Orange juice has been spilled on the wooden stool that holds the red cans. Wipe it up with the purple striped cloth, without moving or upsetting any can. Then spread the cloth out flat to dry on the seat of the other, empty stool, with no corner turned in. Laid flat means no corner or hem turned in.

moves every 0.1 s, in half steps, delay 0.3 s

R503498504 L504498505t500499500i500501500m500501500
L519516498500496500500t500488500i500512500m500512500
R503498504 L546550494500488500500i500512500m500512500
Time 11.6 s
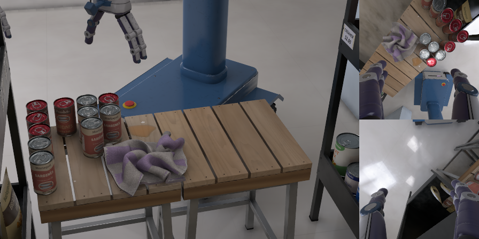C533 R373671624500600500582500443126t500425646i512574647m488574647e413565682 L465653560500600500418500557126t500575645i512426647m488426647e508555622

L565574491500484500500t500489500i500511500m500511500
L573580490500482500500t500493499i500511499m500511499
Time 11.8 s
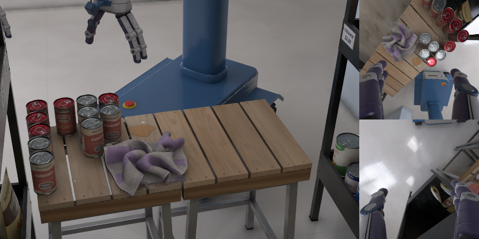C533 R372670623500600500582500443126t500425646i512574647m488574647e413565682 L465653559500600500418500557126t500574646i512427647m488427647e508555622

L571578489498482499500t500494500i500511500m500511500
L565578491498484499500t500494500i500511500m500511500
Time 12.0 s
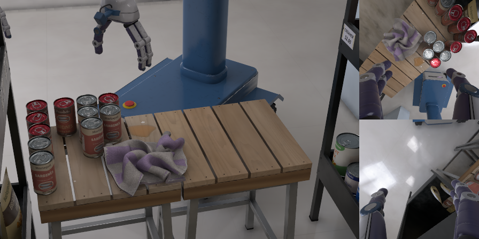C533 R372671623500600500582500443126t500425646i512574647m488574647e413565682 L473662558500600500414500551108t500563646i512438647m488438647e512557618

L565582491498484499500t500494500i500512500m500512500
L564582490497484501500t500493500i500511500m500511500
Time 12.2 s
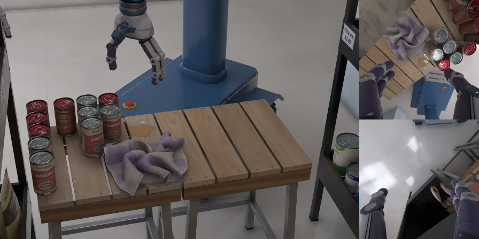C533 R372670623500600500582500443126t500425646i512574647m488574647e413565682 L480671556500600500411500545097t500559646i512445647m488445647e515561614

L563582492497484501500t500492500i500505500m500505500
L563584492500484500500t500491500i500504500m500504500
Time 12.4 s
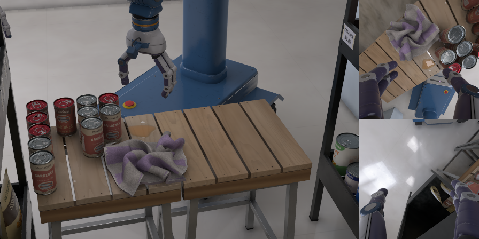C533 R372670623500600500582500443126t500425646i512574647m488574647e413565682 L487680555500600500408500540087t500556646i512451647m488451647e518566611

L546560494500488500500t500491500
L522526500t500499500i500505500m500505500
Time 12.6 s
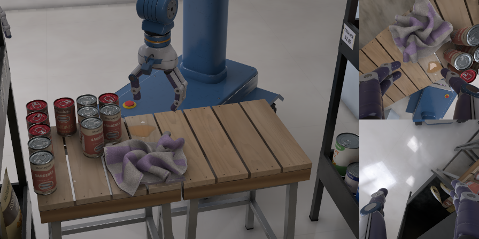C533 R372670623500600500582500443126t500425646i512574647m488574647e413565682 L491687554500600500407500536079t500553646i512456647m488456647e520568609

Lt500487499i500514499m500514499
Lt500497500i500503500m500503500
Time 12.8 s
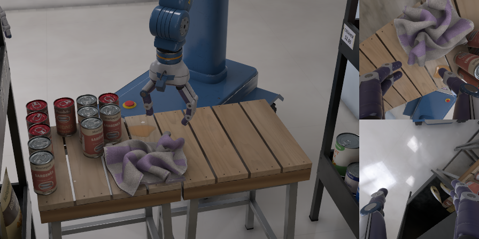C533 R372670623500600500582500443126t500425646i512574647m488574647e413565682 L497696553500600501405499530073t500547646i512458647m488458647e523575606

Lt500483498i500508499m500508499
Lt500503500i500493500m500493500
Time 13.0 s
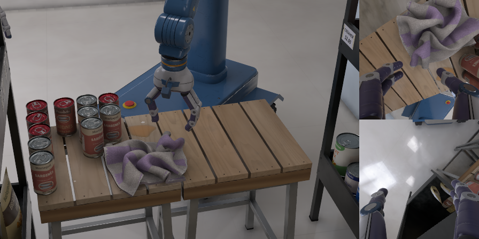C533 R372671623500600500582500443126t500425646i512574647m488574647e413565682 L499698553499600501404499529068t500545646i512460647m488460647e524577605

hold
L504494505
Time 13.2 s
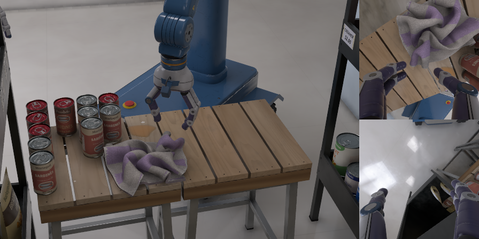C533 R372670624500600500582500443126t500425646i512574647m488574647e413565682 L499697553499600500404499529056t500539646i512466646m488466646e524577605

hold
hold
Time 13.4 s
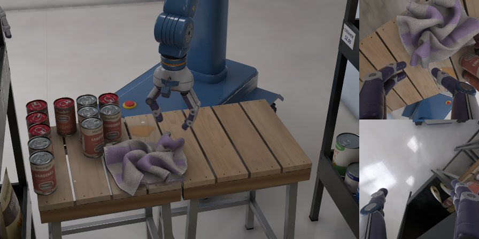C533 R372671623500600500582500443126t500425646i512574647m488574647e413565682 L499697553499600500404499529054t500536645i512465646m488465646e524577605

hold
L500530500
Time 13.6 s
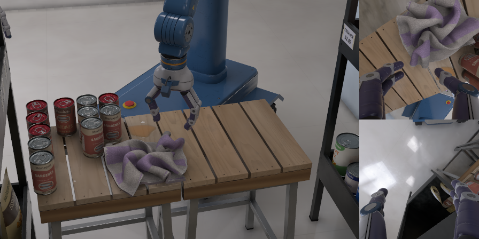C533 R372671623500600500582500443126t500425646i512574647m488574647e413565682 L499697553499600500404499529064t500541645i512460646m488460646e524577605

L498560499
L500570500
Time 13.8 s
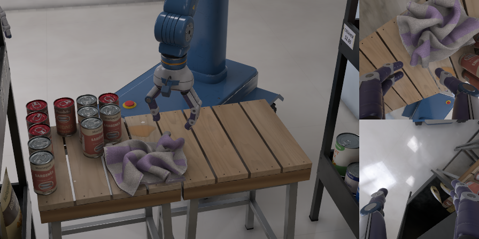C533 R372670623500600500582500443126t500425646i512574647m488574647e413565682 L499697553499600500404499529065t500542645i512460646m488460646e524577605

L502560501498500499500
L502552505
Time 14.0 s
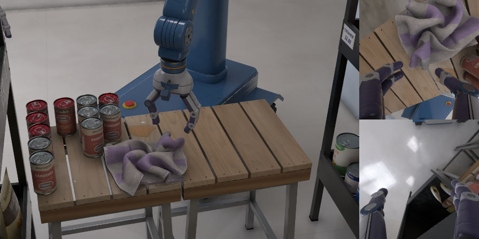C533 R372670624500600500582500443126t500425646i512574647m488574647e413565682 L498702553500600500404500529065t500542645i512460646m488460646e523579605

L502542505
L504522505
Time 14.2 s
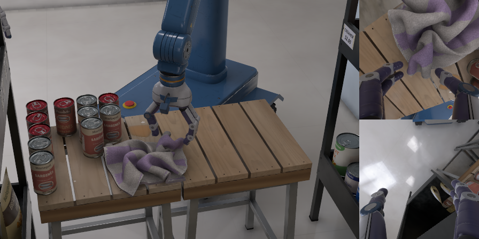C533 R372671623500600500582500443126t500425646i512574647m488574647e413565682 L498709552500600501404500529065t500542645i512460646m488460646e521587604

L504508505
hold
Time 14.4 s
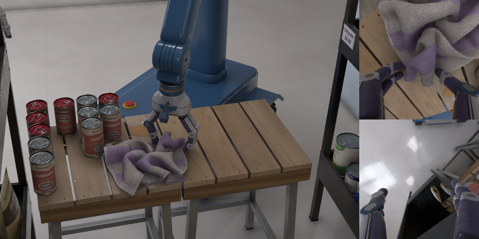C533 R372670623500600500582500443126t500425646i512574647m488574647e413565682 L498715552500600500404500529065t500542645i512460646m488460646e520593605

Lt500502501i500499501
L506506505t500500501i500501501
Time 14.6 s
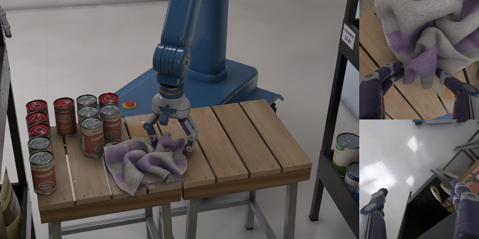C533 R372670624500600500582500443126t500425646i512574647m488574647e413565682 L497716552499600500404499529064t500541645i512459646m488460646e520596605

L506500505t500492500i500506500m500506500
L507494504t500483498i500513499m500513499
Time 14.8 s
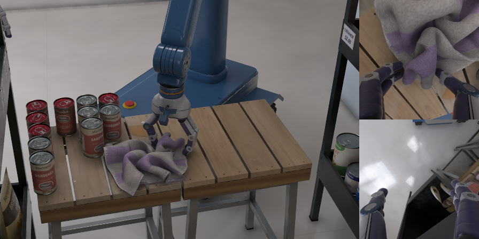C533 R372670624500600500582500443126t500425646i512574647m488574647e413565682 L497716552499600500404499529064t500541645i512459646m488459646e520596605

L507494504t500471493i500522496m500522496
Lt500465487i500529493m500529493
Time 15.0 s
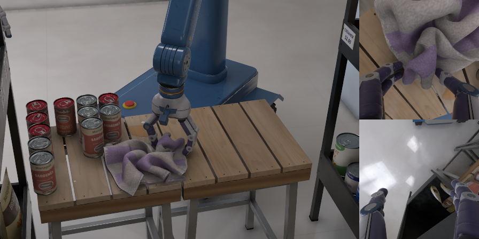C533 R372670624500600500582500443126t500425646i512574647m488574647e413566682 L497715552499600500404499529064t500541645i512459647m488459646e520596605

Lt500470487i500527492m500527492
Lt500480492i500521494m500521494
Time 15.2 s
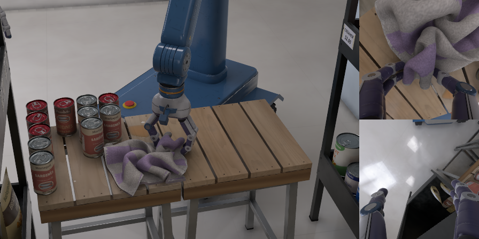C533 R372671623500600500582500443126t500425646i512574647m488574647e413566682 L498715552499600500404499529046t500530644i512467646m488467646e520595605

Lt500486495i500517495m500515496
Lt500485494i500518494m500514496
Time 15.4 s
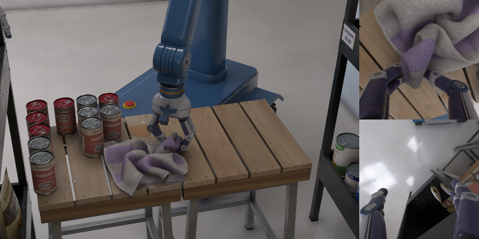C533 R372670623500600500582500443126t500425646i512574647m488574647e413565682 L498715552500600500404500529007t500509637i512484642m488485642e520595605

Lt500483492i500520492m500515494
Lt500482491i500521492m500516493
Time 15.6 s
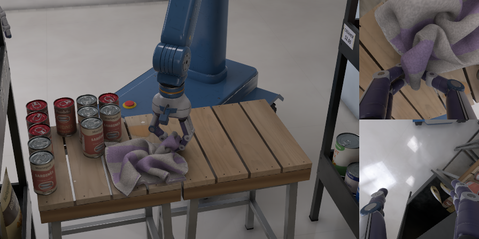C533 R372670623500600500582500443126t500425646i512574647m488574647e413565682 L498715552500600500404500529001t500506637i512486643m488490641e520595605

L501496507500504500500i500521491m500517492
L481490519500528500500t500481489i500522490m500518492
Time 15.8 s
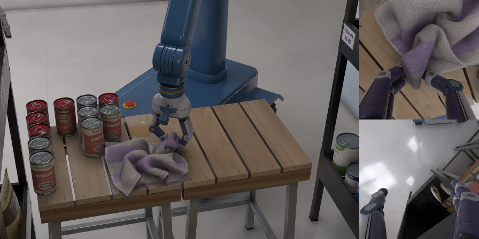C533 R372670623500600500582500443126t500425646i512574647m488574647e413565682 L498715552500600500404500529001t500506639i512486644m488490643e520595605

L462484535500554500500i500523490
L454486542500568500500t500480489
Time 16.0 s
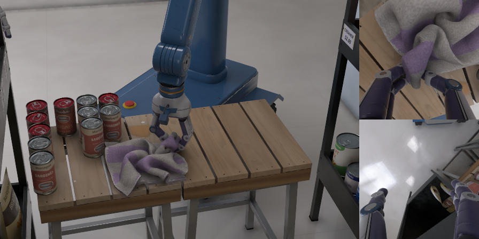C533 R372670623500600500582500443126t500425646i512574647m488574647e413565682 L498715552500600500404500530000t500506640i512486645m488490643e520595605

L454494542500570500500m500518491
L457502541500566500500t500480488i500523489m500518491
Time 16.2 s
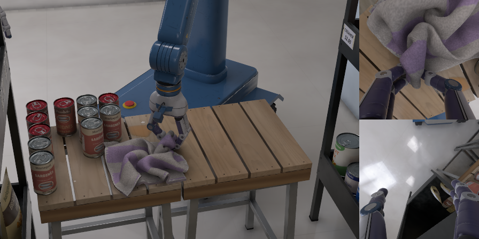C533 R372670623500600500582500443126t500425646i512574647m488574647e413565682 L495714554500600500410500543000t500506640i512487645m488491644e519594605

L462508539500558500500t500479488i500524489m500519491
L467508542499552502500
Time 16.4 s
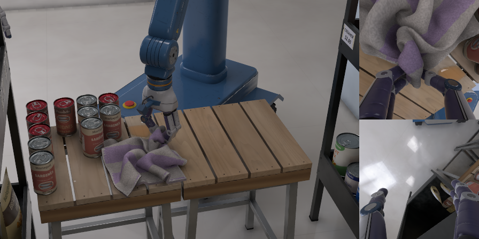C533 R372670624500600500582500443126t500425646i512574647m488574647e413565682 L489713559500600500424500565000t500505640i512487645m488491644e515591607

L475506544499540502500t500479487
L480502548500528500500i500525488m500520490
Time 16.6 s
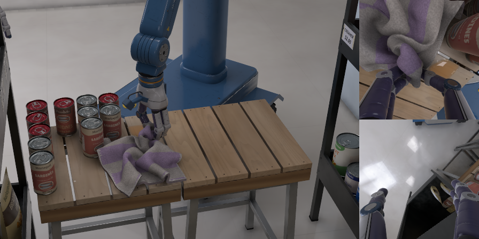C533 R372670623500600500582500443126t500425646i512574647m488574647e413565682 L485714562500600500441500580000t500505640i512487645m488491644e512590608

L485502551502520501500
L491502547502516501500
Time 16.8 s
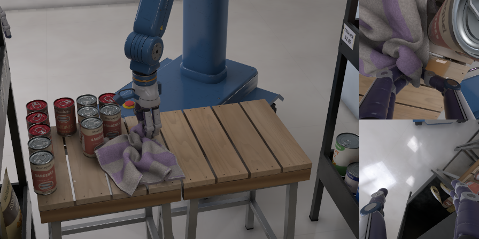C533 R372670623500600500582500443126t500425646i512574647m488574647e413565682 L481715566500600499456501590000t500505641i512486646m488491644e508590610

L498502544500514500500t500479487
L509502536501510498500
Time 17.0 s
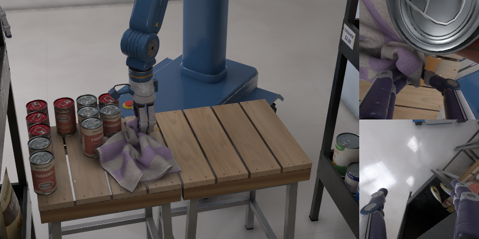C533 R372670624500600500582500443126t500425646i512574647m488574647e413565682 L479715571500600499465501593000t500505641i512486646m488492644e506589612

L520502526503506499500
L534502513
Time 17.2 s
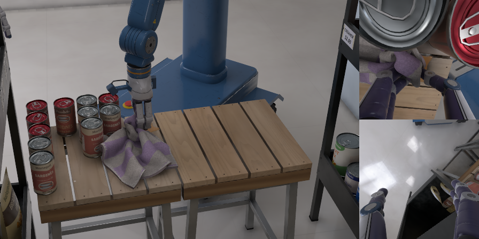C533 R372670623500600500582500443126t500425646i512574647m488574647e413565682 L477715576500600499470501595000t500505641i512486646m488492644e504587613

L546502501
L557500493500500500500i500525488
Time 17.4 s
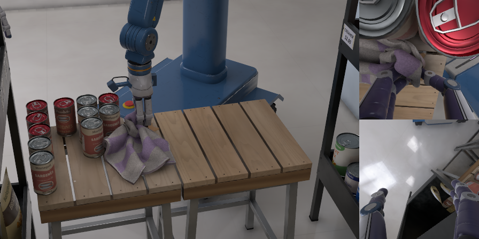C533 R372670624500600500582500443126t500425646i512574647m488574647e413565682 L478715579500600499473501596000t500505641i512486646m488492644e503585614

L565498488
L575494480
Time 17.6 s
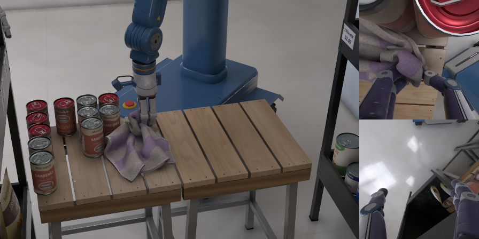C533 R372671624500600500582500443126t500425646i512574647m488574647e413565682 L482715579500600500474500597000t500505641i512487646m488492644e504584614

L583492475
L589490471
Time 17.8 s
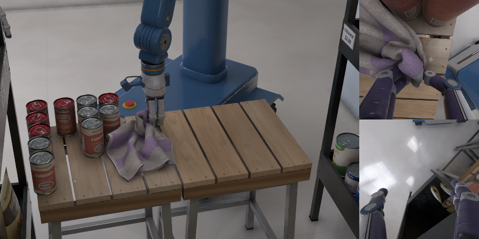C533 R372670624500600500582500443126t500425646i512574647m488574647e413565682 L488715579499600499474500597000t500505641i512487646m488492644e507582612

L594488474501498498500
L598486480502496496500
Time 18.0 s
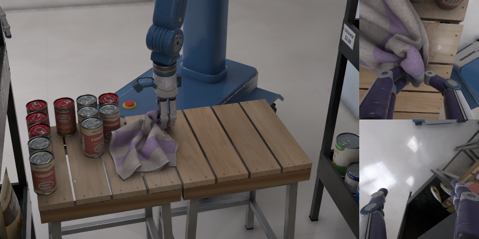C533 R372671623500600500582500443126t500425646i512574647m488574647e413565682 L495715576499600500474500597000t500505641i512487646m488492644e513581609

L600488488502494496500
L600490497502490496500
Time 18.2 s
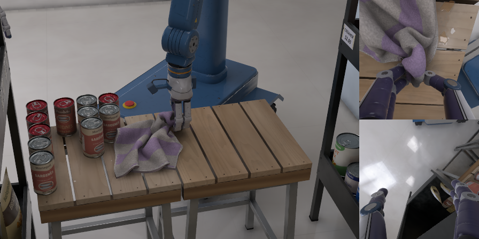C533 R372671623500600500582500443126t500425646i512574647m488574647e413565682 L505714573499600500474500597000t500505641i512487646m488492644e521580605

L601490509500486496500
L598492523500482496500
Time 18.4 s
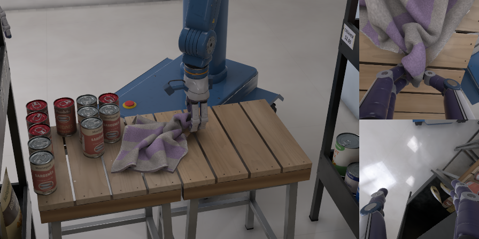C533 R372671623500600500582500443126t500425646i512574647m488574647e413565682 L515713571499600501472499596000t500505641i512487646m488492644e530579603

L589494537499478497500i500525488
L571494541499476497500t500478486
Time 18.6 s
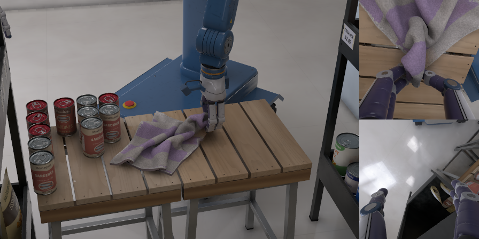C533 R372671623500600500582500443126t500425646i512574647m488574647e413565682 L525712571500600502468498595000t500505641i512487646m488492644e540578601

L551496540499478497500
L544496541502480496500
